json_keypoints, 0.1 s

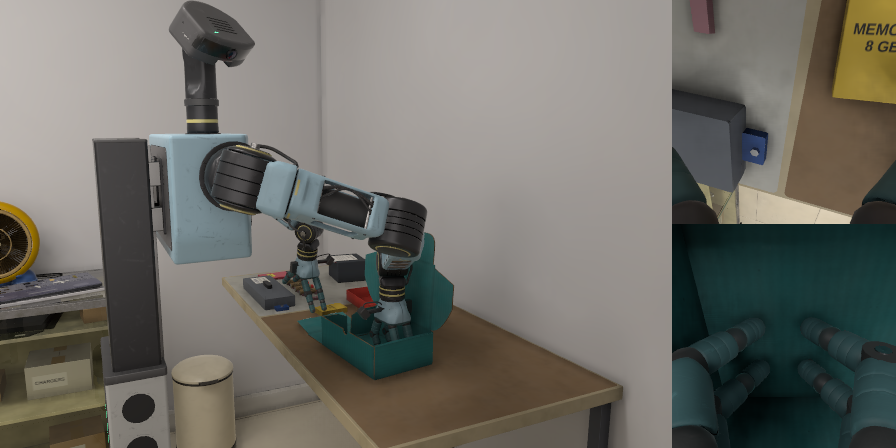R 457 -39 17, 0 0 -100, -11 99 0, 25, tips 19 -21 130, 19 20 130, -19 19 130, -19 -20 130. L 396 385 39, -2 21 -98, 10 -97 -22, 112, tips 19 94 113, 19 -94 113, -19 -93 114, -19 95 112. Base. Camera -161 -1110 541, 40 90 -17, 91 -41 -1
{"right": {"points": [456.7, -38.7, 136.9, 459.2, -61.4, 17.0, 454.5, -17.0, 16.8], "thumb": [18.6, -21.1, 130.4], "index": [18.6, 19.7, 130.1], "middle": [-18.6, 19.0, 130.1], "ring": [-18.6, -19.7, 130.3]}, "left": {"points": [398.9, 359.3, 156.3, 402.9, 321.1, 24.9, 389.1, 448.9, 53.3], "thumb": [18.6, 94.4, 112.8], "index": [18.6, -94.3, 113.2], "middle": [-18.6, -92.8, 114.1], "ring": [-18.6, 95.1, 112.4]}, "base": [0.0, 0.0, 0.000]}

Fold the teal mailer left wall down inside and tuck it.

{"right": {"points": [455.9, -39.7, 129.1, 458.8, -63.2, 9.1, 453.7, -16.1, 9.1], "thumb": [18.6, -22.3, 131.3], "index": [18.6, 21.0, 130.5], "middle": [-18.6, 21.1, 131.0], "ring": [-18.6, -21.3, 130.7]}, "left": {"points": [399.7, 360.1, 154.6, 403.4, 323.3, 22.8, 389.6, 450.8, 52.6], "thumb": [18.7, 94.5, 112.6], "index": [18.6, -94.7, 113.1], "middle": [-18.6, -94.0, 113.2], "ring": [-18.6, 95.3, 111.7]}}
